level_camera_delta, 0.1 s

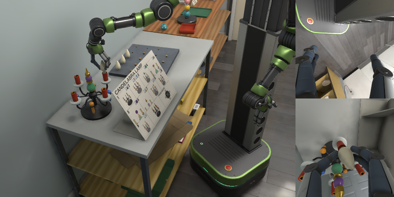R -309 793 1301, 22 97 -10, 89 -24 -38, 30, tips 0 -24 145, 12 22 146, -12 23 146. L 589 1073 1144, 33 92 21, 78 -39 49, 126, tips 0 75 145, 12 -74 147, -12 -74 147. Base. Camera 1810, -5 62 78, 100 7 0

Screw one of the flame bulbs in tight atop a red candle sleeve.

R500500501501573500484t500508498i500495498m500495499 L500500500 B500500500
